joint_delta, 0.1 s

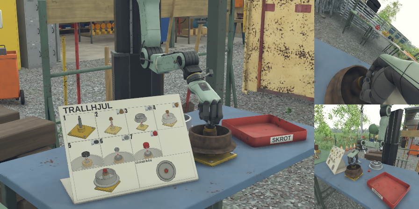R joints -8 2 101 2 -64 -4, 592 99 131, 4 1 -100, 98 20 4, 6, tips 22 37 129, 24 74 131, 8 52 90, -13 48 79. Torso joints 827. Base. Camera 2029 -529 614, -93 27 -25, 28 96 0

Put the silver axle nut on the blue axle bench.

R520506493554494416501t500497500i500496500m500500500r500500500 B500500500
